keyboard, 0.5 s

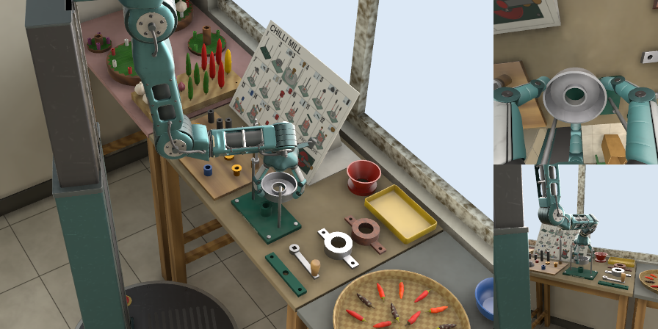R 87 1518 1549, -2 100 -1, -6 -1 -100, 87, tips 0 -53 152, 45 26 152, -44 25 152. Base. Camera 1590, 0 68 73, 100 0 0

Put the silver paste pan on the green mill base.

> a31 f6 s36 l1 x15
